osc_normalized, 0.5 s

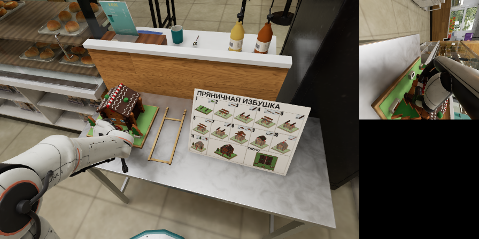R 626 56 81, 73 -15 -67, 14 99 -7, 5, tips 25 47 154, 26 83 157, 9 64 90, -14 61 80, -31 59 72. Base. Camera 95 -279 837, 60 5 -80, -3 -100 -9

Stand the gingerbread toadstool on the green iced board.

[0.152, 0.225, -0.098, 0.113, -0.133, -0.216, 1.00, 0.000, 0.000, 0.000, -0.004, -0.006, 0.000, 0.000, 0.000, 0.000, 0.000, 0.000, 0.000, 0.000, 0.000, 0.000, 0.000, 0.000, 0.000]
